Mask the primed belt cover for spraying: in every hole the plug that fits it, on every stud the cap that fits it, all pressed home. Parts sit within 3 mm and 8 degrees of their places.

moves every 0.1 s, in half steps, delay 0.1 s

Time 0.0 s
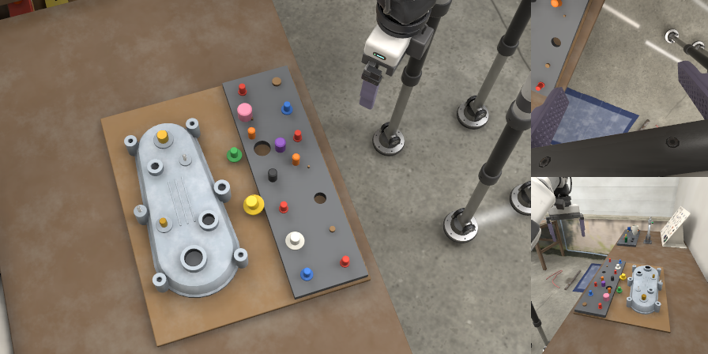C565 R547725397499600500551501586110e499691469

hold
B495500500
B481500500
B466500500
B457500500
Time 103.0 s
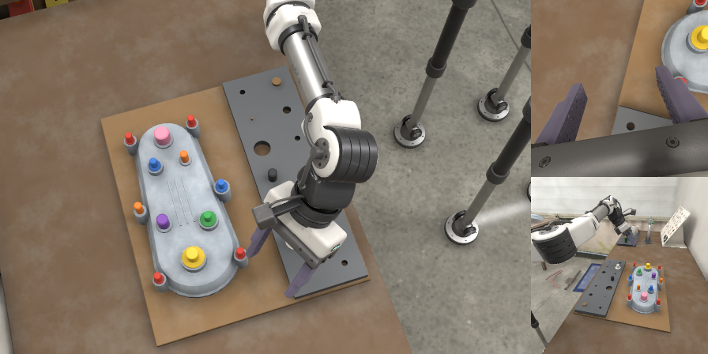C565 R504745327461584463432501574070e513710437

hold
hold
hold
hold
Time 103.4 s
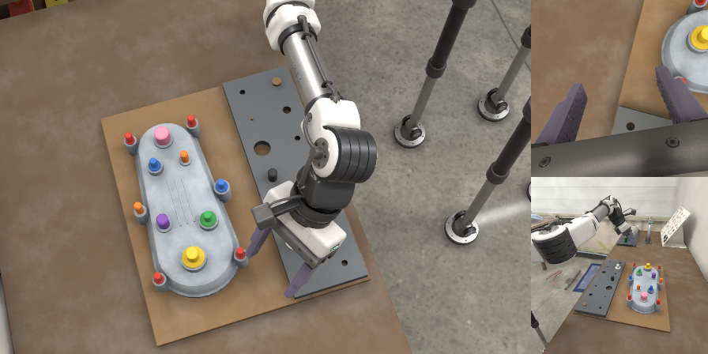C565 R504745327461584463432501574070e513710437

hold
hold
hold
hold
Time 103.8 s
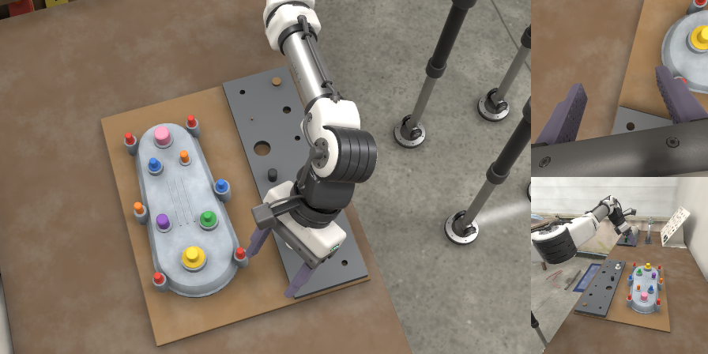C565 R504745327461584463432501574070e513710437

done
